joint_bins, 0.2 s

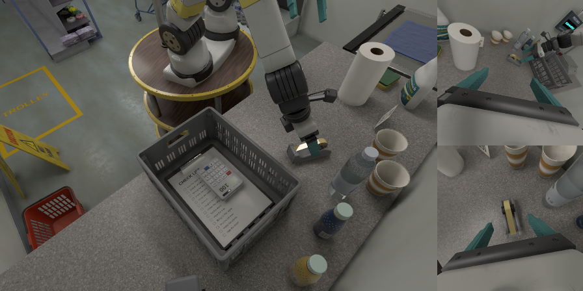R joints 9 25 -22 110 40 40 80, 589 -316 95, 33 27 -90, 64 -76 0, 90. L joints 6 -9 0 141 70 43 83, 457 28 266, 45 -70 -56, -68 -67 30, 110. Camera 569 -800 677, -29 49 -82, 89 45 -4

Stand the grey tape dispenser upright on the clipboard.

132 139 135 127 137 120 119 209 128 128 128 128 128 128 128 255
